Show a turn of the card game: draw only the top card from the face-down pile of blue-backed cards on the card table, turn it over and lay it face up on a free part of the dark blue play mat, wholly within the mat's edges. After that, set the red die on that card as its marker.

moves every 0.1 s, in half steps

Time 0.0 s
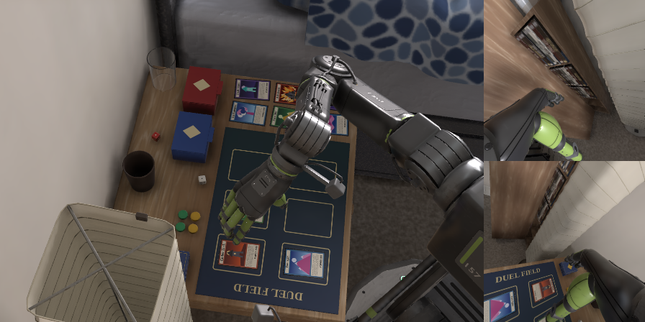C560 R513787385500600500420500441096t515488623i521606624m504606625r487607622l472604602e551778462 L507759288500600499580500561096t515512623i521394624m504394625r487393622l472396602e590746275

R503498499 L503498499
hold
Ri501500500r500489501l500498501
Ri502500500m501500500r500458494l502476507
Ri502500500m502500500r502437467l506446496
Rm502500500r503451448l507440468
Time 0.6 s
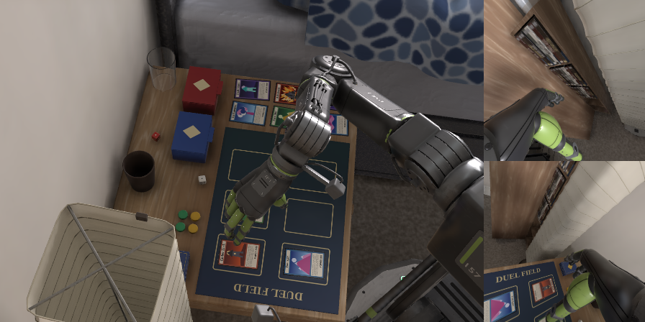C560 R514787385500600500420500441096t515488623i523605624m505606625r488561612l474575609e551778462 L507759288500600499580500561096t515512623i521394624m504394625r487393622l472396602e589746275

Rl505463455
Rl501490466
Rl500500486
Rr500500498l500502495
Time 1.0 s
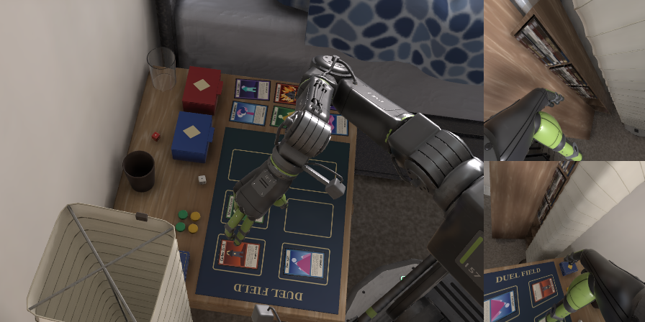C560 R514787385500600500420500441096t515488623i523606624m506606625r490540571l478538563e551778461 L507759288500600499580500561096t515512623i521394624m504394625r487393622l472396602e589746275

R498500499502504501500r500501496l500501497
R491502496501508503500
R481508494503516503500r500500498
R471514492505524504500r500500499
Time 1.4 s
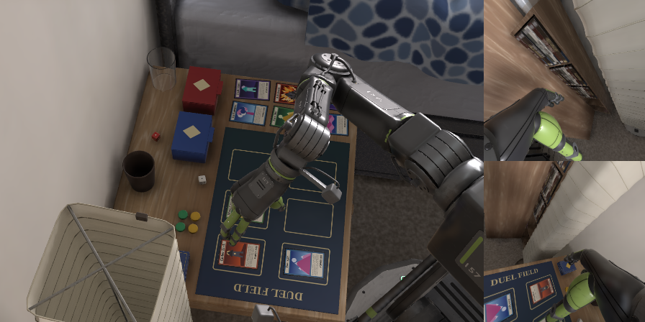C560 R511788384499600502416500446096t515488623i523606624m506606625r490540567l478539560e550775462 L507759288500600499580500561096t515512623i521394624m504394625r487393622l472396602e590746275

R461518490506530507500
R457520489506534507500
R457520489507536505500
R457520489507536505500
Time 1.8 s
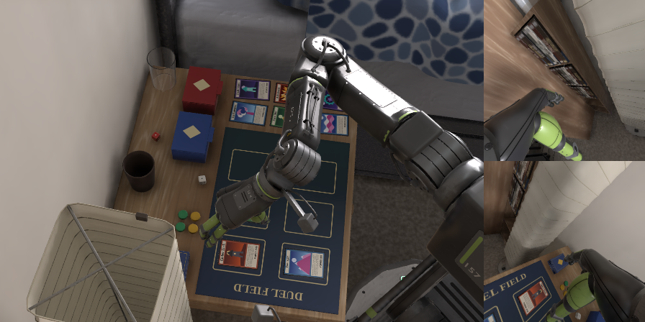C560 R502793382497600507405499468096t515488623i523606624m506606625r490540566l478539560e544759460 L507759288500600499580500561096t515512623i521394624m504394625r487393622l472396602e590747275

R454522490508536508500
R454522490508536508500
R456522491506534507500
R456522491506534507500
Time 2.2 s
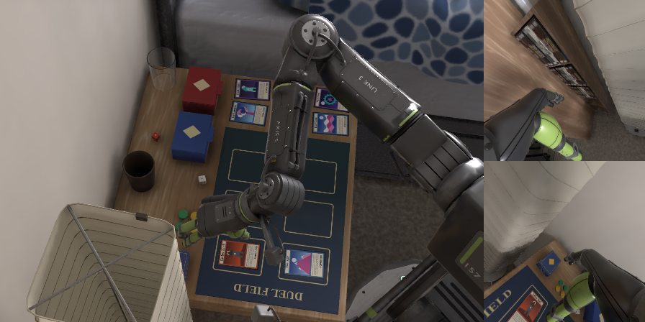C560 R491798380495599514400495494096t515488623i523606624m506606625r490540566l478539560e535734449 L507759288500600499580500561096t515512623i521394624m504394625r487393622l472396602e590746275

R454526490506528507500
R453532487504522506500
R454540490501514503500
R458544491499506502500
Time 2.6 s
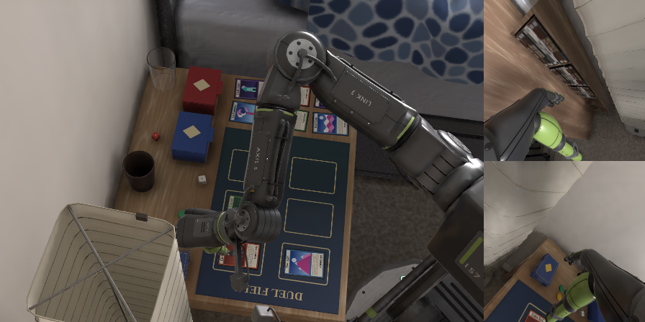C560 R481806378494598518401492511096t515488623i523606624m506606625r490540566l478539560e528728434 L507760287500600499580500561096t515512623i521394624m504394625r487393622l472396602e590746275

R466538494
R478526495
R489512495
hold
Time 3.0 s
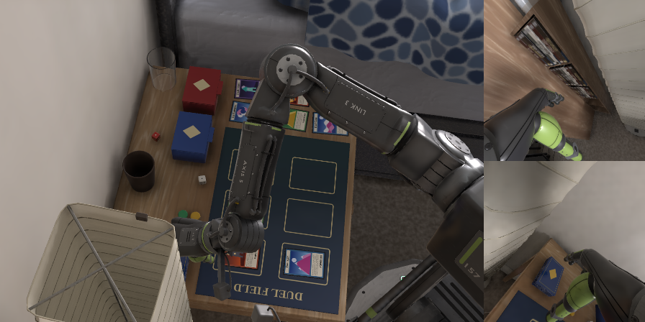C560 R475813377494598518401492511096t515488623i523606624m506606625r490540566l478539560e525729429 L507759288500600499580500561096t515512623i521394624m504394625r487393622l472396602e590746275

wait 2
R502498501
hold
R504496502
hold
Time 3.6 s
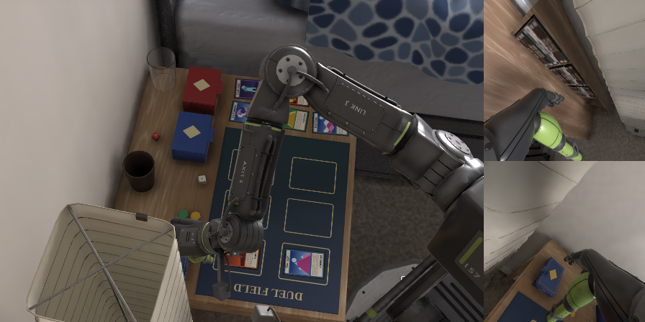C560 R475813377494598518401491511096t515488623i523606624m506606625r490540566l478539560e525730429 L507759288500600499580500561096t515512623i521394624m504394625r487393622l472396602e590746275

hold
R502498501
R497506503
R490518509502502501500
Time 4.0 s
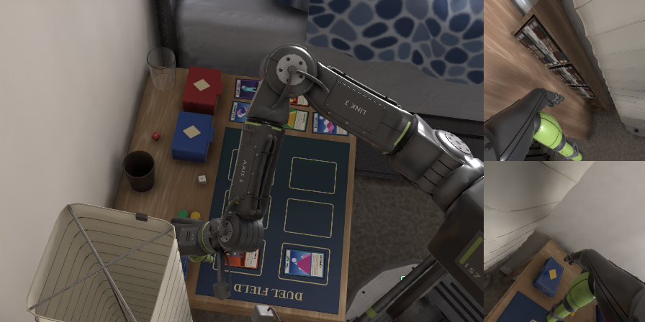C560 R474813377494598518401492511096t515488623i523606624m506606625r490540566l478539560e525730430 L507759288500600499580500561096t515512623i521394624m504394625r487393622l472396602e590746275

R486528514
R486534514500502500500
R492528510
R498516504
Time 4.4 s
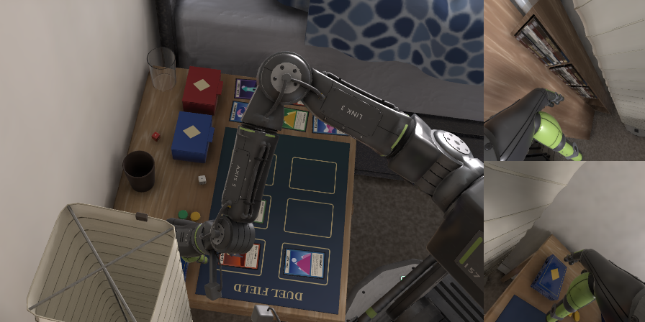C560 R471820380494598519401492513096t515488623i523606624m506606625r490540566l478539560e523733428 L507760288500600499580500561096t515512623i521394624m504394625r487393622l472396602e590746275

R502506501
hold
hold
R489506500
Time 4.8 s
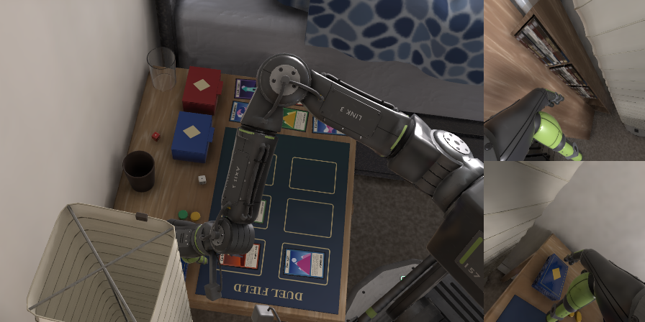C560 R471821380494598518401492512096t515488623i523606624m506606625r490540566l478539560e523733428 L507759288500600499580500561096t515512623i521394624m504394625r487393622l472396602e590746275

R478514500
R483514499e493496480
R496510498e495492481
R510502498e498492488
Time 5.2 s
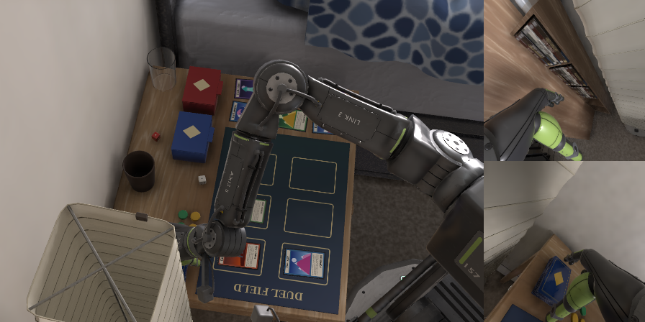C560 R468825380494598518401492512096t515488623i523606624m506606625r490540566l478539560e522733424 L507760288500600499580500561096t515512623i521394624m504394625r487393622l472396602e590746275

R518498499e500488489
R518498499e500492494
R517498496
R512498498
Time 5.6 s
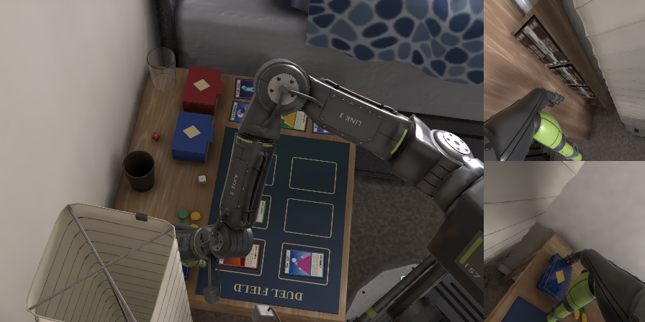C560 R471825380494598518401491512096t515488623i523606624m506606625r490540566l478539560e522731423 L507759288500600499580500561096t515512623i521394624m504394625r487393622l472396602e590746275

hold
hold
R496492500
R490488502
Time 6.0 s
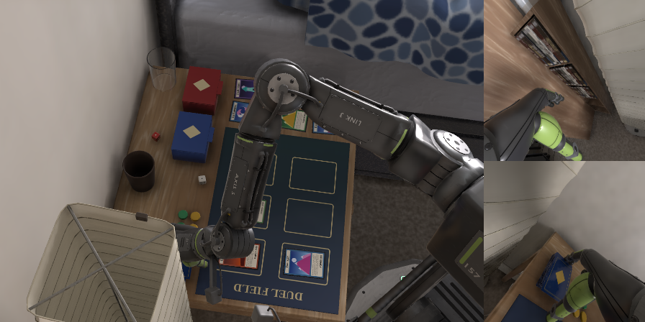C560 R471825380494598518401491512096t515488623i523606624m506606625r490540566l478539560e522731423 L507759288500600499580500561096t515512623i521394624m504394625r487393622l472396602e590746275

R490494502
R493502501
R503502499
R514500497
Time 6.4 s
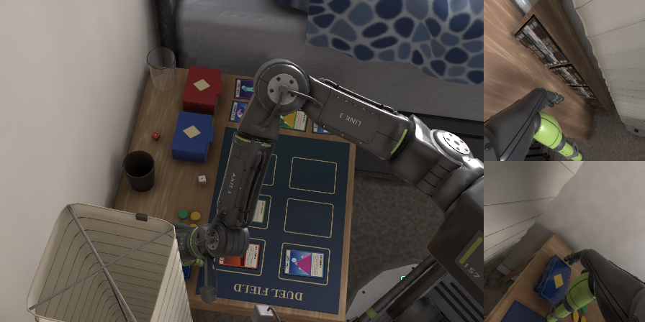C560 R469825380494598518401492512096t515488623i523606624m506606625r490540566l478539560e522731423 L507760288500600499580500561096t515512623i521394624m504394625r487393622l472396602e590746275

R520498498
R518496499
R512496498
hold
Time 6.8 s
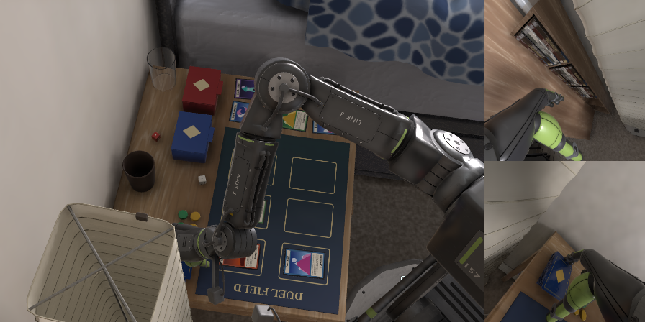C560 R472825380494598518401491512096t515488623i523606624m506606625r490540566l478539560e522731424 L507759288500600499580500561096t515512623i521394624m504394625r487393622l472396602e590746275

R503498499
hold
hold
hold
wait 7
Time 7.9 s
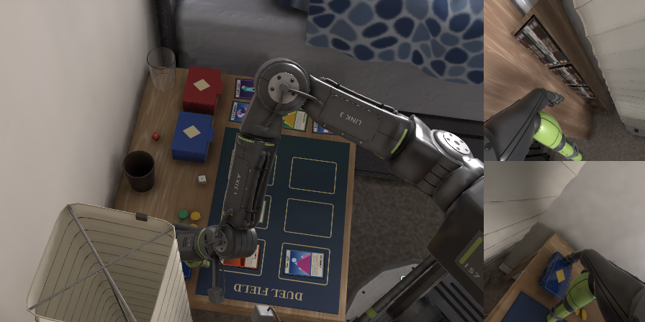C560 R472825379494598518401491512096t515488623i523606624m506606625r490540566l478539560e522731424 L507759288500600499580500561096t515512623i521394624m504394625r487393622l472396602e590746275

R496492500
R490488502
R491494501
R496502500
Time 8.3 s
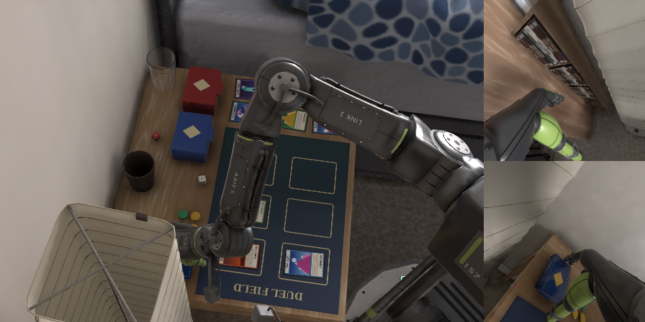C560 R471824380494598518401492512096t515488623i523606624m506606625r490540566l478539560e522731424 L507759288500600499580500561096t515512623i521394624m504394625r487393622l472396602e590746275

R507502499
R516500498
R520498498
R518496499
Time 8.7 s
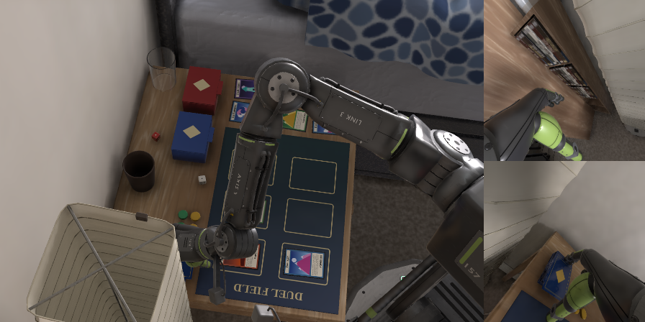C560 R473825379494598518401491512096t515488623i523606624m506606625r490540566l478539560e522731424 L507759288500600499580500561096t515512623i521394624m504394625r487393622l472396602e590746275

hold
R504498500
hold
hold
hold
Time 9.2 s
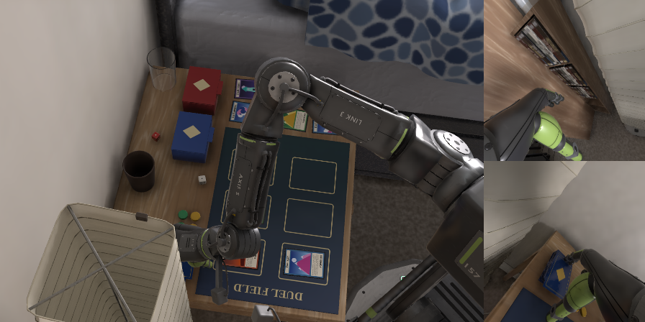C560 R474825379494598518401491512096t515488623i523606624m506606625r490540566l478539560e522731424 L507759288500600499580500561096t515512623i521394624m504394625r487393622l472396602e590746275

hold
hold
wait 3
R491492501
R481490503
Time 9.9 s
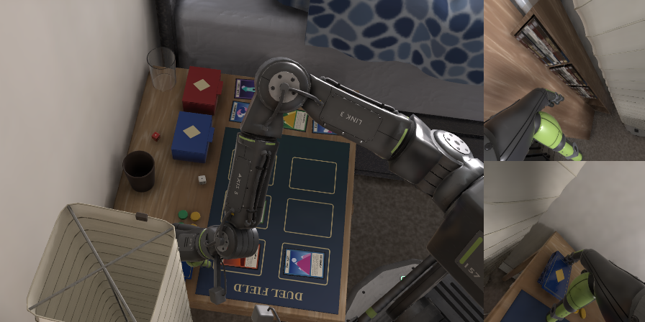C560 R472824379494598519401491512096t515488623i523606624m506606625r490540566l478539560e522731424 L507759288500600499580500561096t515512623i521394624m504394625r487393622l472396602e590746275

R487496501
R498504499
R509502499
R518498499
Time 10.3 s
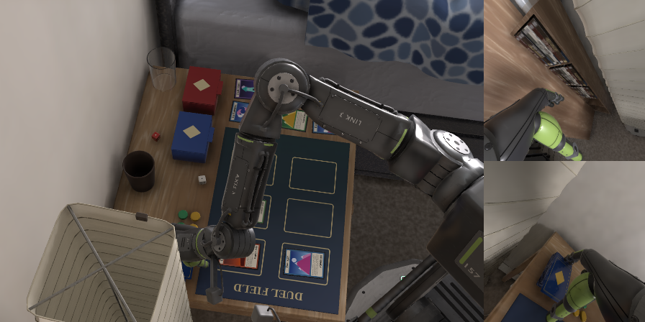C560 R472825379494598518401491512096t515488623i523606624m506606625r490540566l478539560e522731423 L507760288500600499580500561096t515512623i521394624m504394625r487393622l472396602e590746275

R522498498
R523498497
R523496497
R521496496
